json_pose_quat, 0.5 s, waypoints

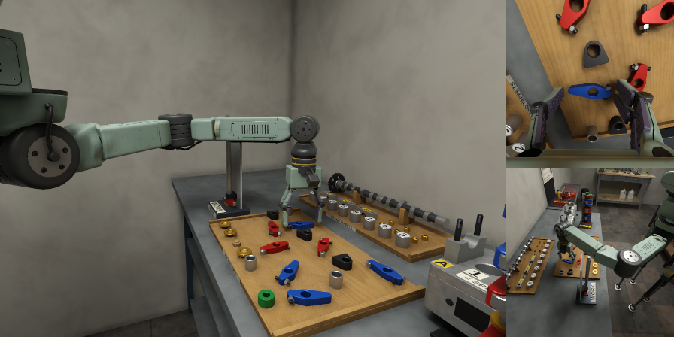R 749 -225 41, 0 0 -100, -76 65 0, 85. Base. Camera 138 -583 327, 73 65 -21, 66 -75 0
{"arm": {"position": [0.749, -0.225, 0.041], "rotation": [0.001, -0.418, 0.908, 0.000], "gripper": 0.085}, "base": [0.000, 0.000, 0.000]}

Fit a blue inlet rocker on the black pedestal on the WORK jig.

{"arm": {"position": [0.748, -0.226, 0.028], "gripper": 0.077}}
